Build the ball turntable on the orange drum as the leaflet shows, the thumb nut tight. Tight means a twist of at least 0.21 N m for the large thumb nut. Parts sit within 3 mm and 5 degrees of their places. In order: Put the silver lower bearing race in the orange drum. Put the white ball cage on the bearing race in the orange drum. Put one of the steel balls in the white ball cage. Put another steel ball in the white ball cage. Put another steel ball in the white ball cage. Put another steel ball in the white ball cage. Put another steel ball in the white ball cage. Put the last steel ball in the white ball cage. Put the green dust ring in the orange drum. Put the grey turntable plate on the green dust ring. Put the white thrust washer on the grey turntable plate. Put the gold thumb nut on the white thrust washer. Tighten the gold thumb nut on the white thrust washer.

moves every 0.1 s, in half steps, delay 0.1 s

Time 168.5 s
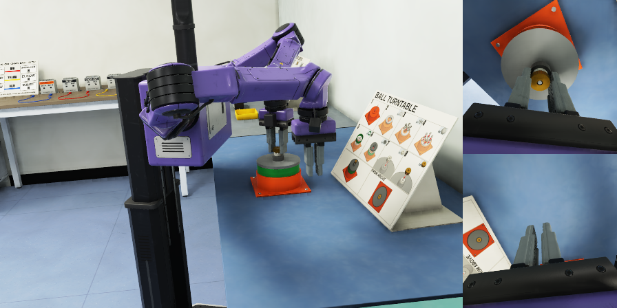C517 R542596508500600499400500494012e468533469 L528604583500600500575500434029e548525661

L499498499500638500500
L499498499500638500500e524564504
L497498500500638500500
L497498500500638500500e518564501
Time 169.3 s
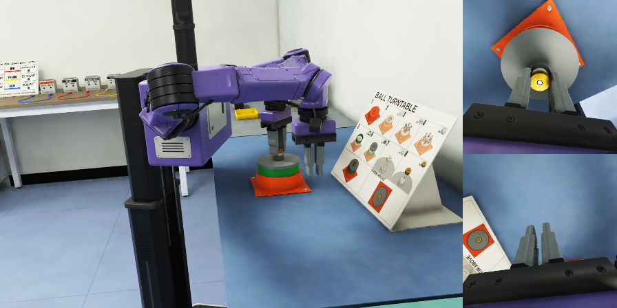C517 R542596508500600499400500494012e468533469 L528604583500600500427500432029e555547662

L499498501500638500500
L499498501500638500500e504564490
L499498501500636500500
L499498501500626500500
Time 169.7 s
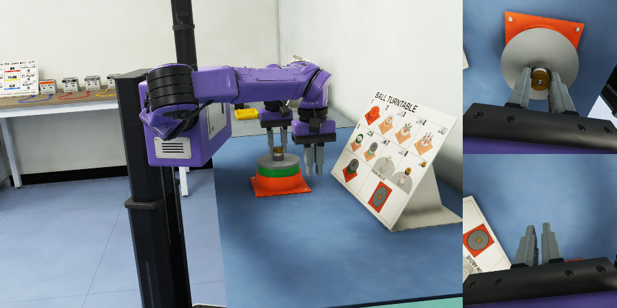C517 R542596508500600499400500494012e468533470 L527604583500600500400500509029e557557662

L500498500500608500500e498550490
L500498500500570500500
L500498500500534500500
hold
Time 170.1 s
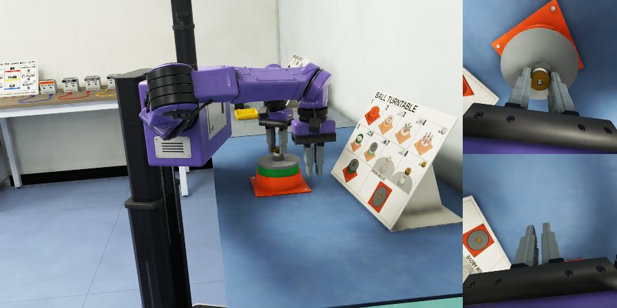C517 R542596508500600499400500494012e468533470 L527604583500600500422500563029e557566660

hold
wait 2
L500498500500516500500
L500498500500528500500
L500498500500528500500
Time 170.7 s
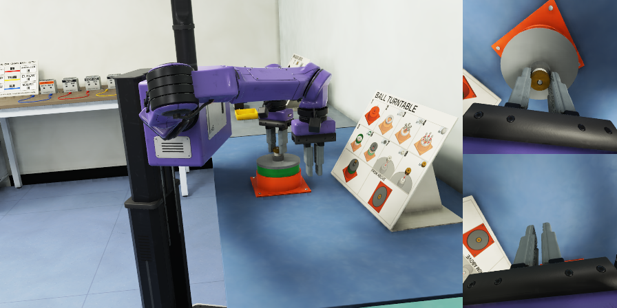C517 R542596508500600499400500494012e468533470 L527604583500600500424500565029e556567660

hold
hold
L500498500500502500500
hold
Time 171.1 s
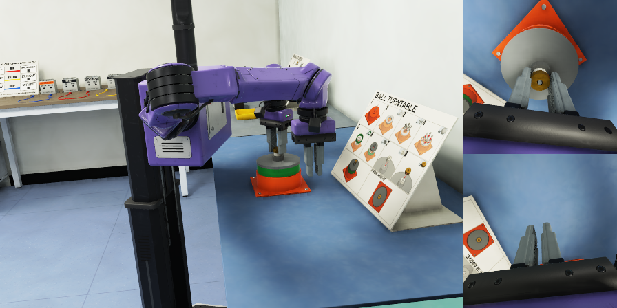C517 R542596509500600499400500494012e468533470 L527604583500600500433500574029e556568660

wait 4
L500496500
hold
hold
L500496500500516500500
L500496500500528500500
L500496500500528500500
hold
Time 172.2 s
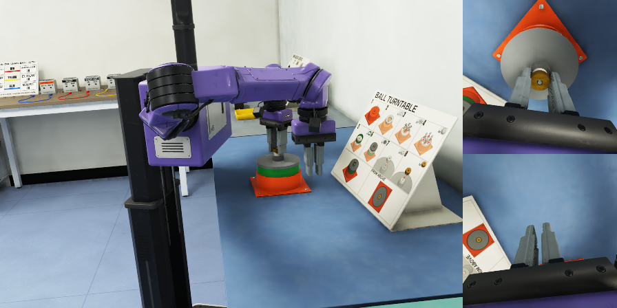C517 R542596508500600499400500494012e468533470 L527604583500600500438500579029e556569659

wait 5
L500494500
hold
hold
L500494500500500500515
L500494500500500500509
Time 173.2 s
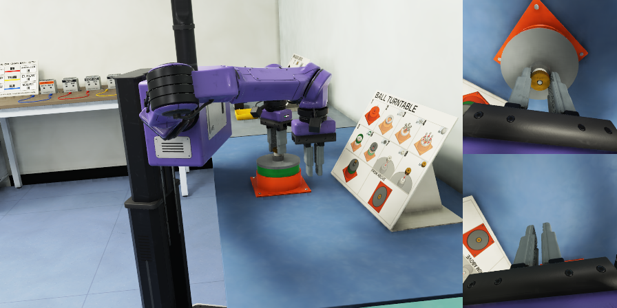C517 R542596508500600499400500494012e468533470 L527604583500600500444500583029e556570659

hold
hold
hold
L500502500
L500504500500498500500
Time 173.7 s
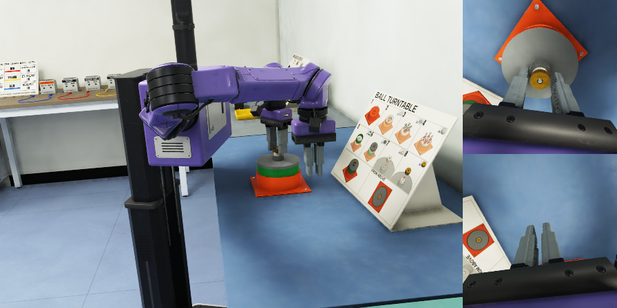C517 R542596508500600499400500494012e468533470 L527603583500600500444500583038e556569659

L499502501500478500500
L499502501500450500500e502482504
L500500500500412500500
L500500500499386501500e502452510
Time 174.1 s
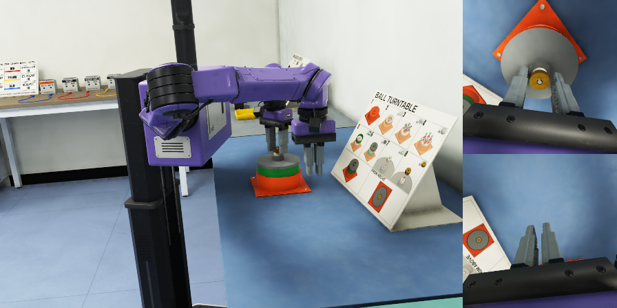C517 R542596508500600499400500494012e468533470 L527604583500600500430500572038e556568660

L500498500499368501500e503446511
L500498500499364501500
L499500501500362500500
L501500501500362500500e494438506
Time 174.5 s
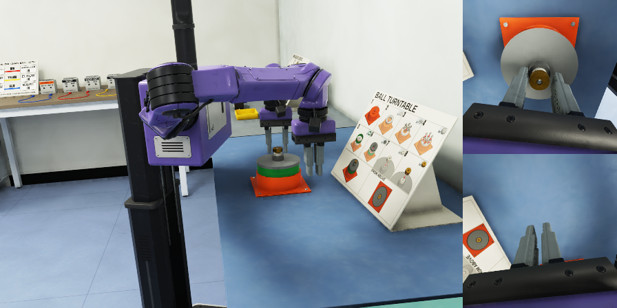C517 R542596508500600499400500494012e468533469 L527604583500600500400500502038e557559661

L500500500500362500500
L500498500499366501500e490444505
L500498500500386500500
L500498500500410500500e493464502
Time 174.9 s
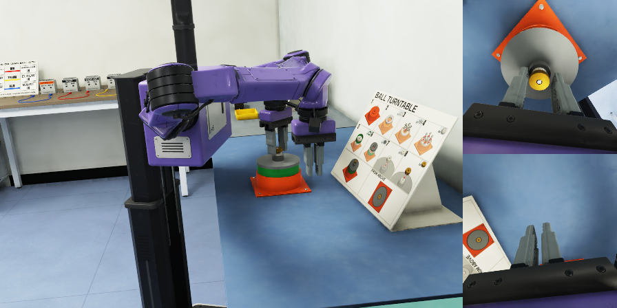C517 R542596508500600499400500494012e468533470 L527604583500600500431500428038e556548662

L500500500500448500500
L500500500500476500500
hold
L500500500500500500487
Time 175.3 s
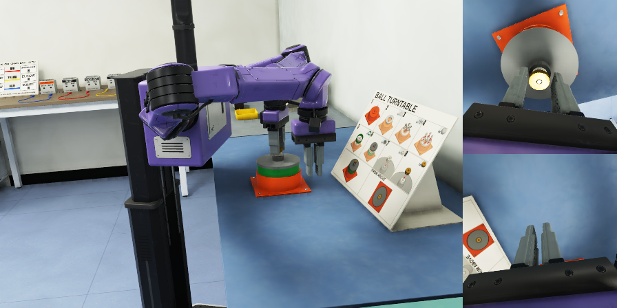C517 R542596508500600499400500494012e468533470 L527604583500600500456500410038e555543662

hold
hold
hold
hold
L500500500500500500494
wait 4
L500502500
hold
hold
L500504500500524500500
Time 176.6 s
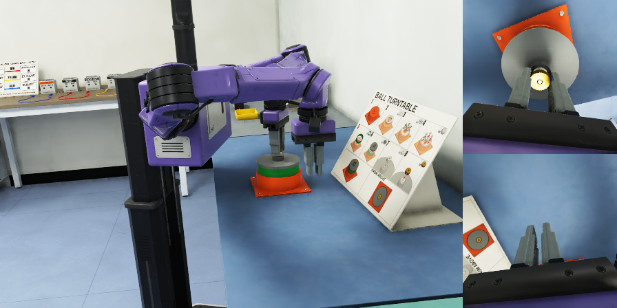C517 R542596509500600499400500494012e468533470 L528604583500600500456500410029e555543662

L500504500500550500500
L500504500500588500500e508542500
L500504500500616500500
L500504500500634500500e510568495
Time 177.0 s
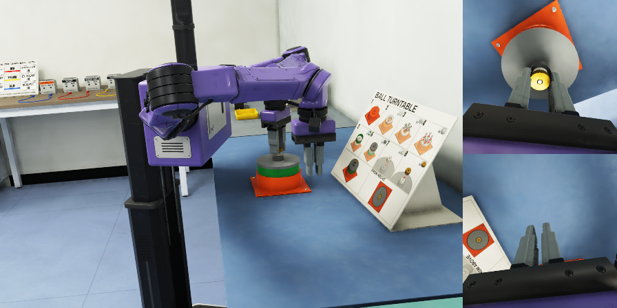C517 R542596508500600499400500494012e468533470 L527604583500600500436500423029e555546662

L500502500500640500500
L500502500500640500500e505570491
L500502500500636500500
L500502500500618500500
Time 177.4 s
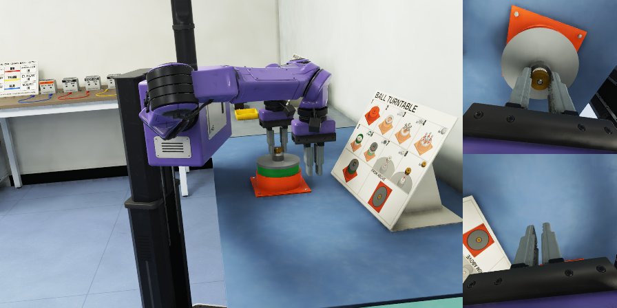C517 R542596508500600499400500494012e468533470 L527604583500600500400500492029e557556662

L500502500500594500500
L500502500500558500500
hold
hold
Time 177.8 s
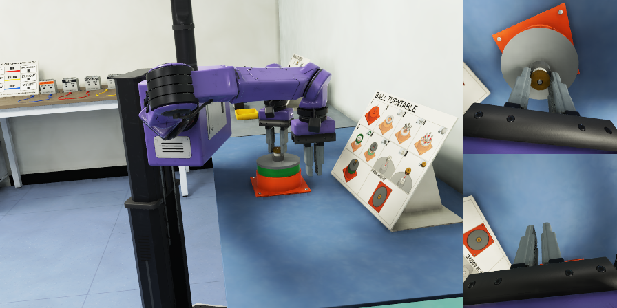C517 R542596509500600499400500494012e468533470 L527604583500600500413500549030e557563661

L500502500500502500500
hold
L500502500500504500500
L500502500500516500500
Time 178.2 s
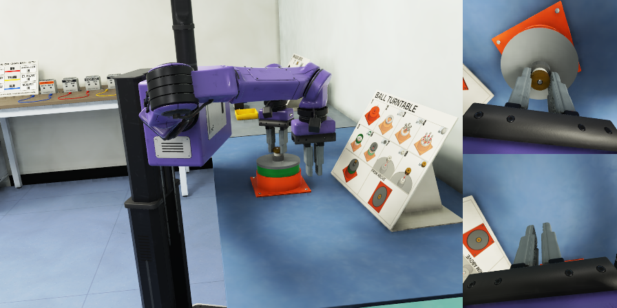C517 R542596508500600499400500494012e468533470 L527604583500600500415500553029e557564661

L500502500500528500500e498520496
L500502500500526500500
hold
hold
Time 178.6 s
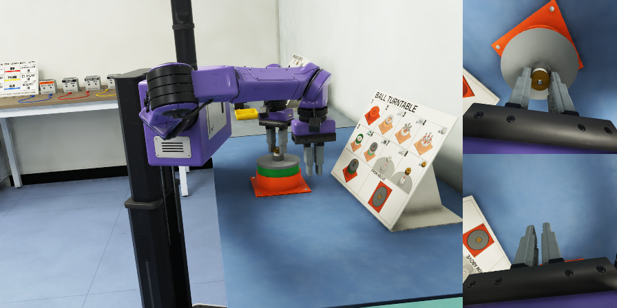C517 R542596508500600499400500494012e468533470 L527604583500600500422500563029e557566660

hold
L500502500500518500500
L500502500500530500500
L500502500500530500500
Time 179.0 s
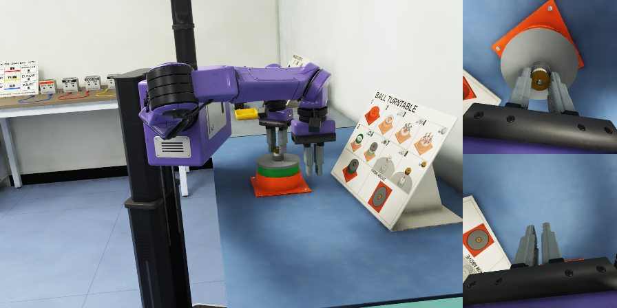C517 R542596508500600499400500494012e468533469 L527604583500600500425500566029e556566660

L501502501500518500500
hold
hold
hold
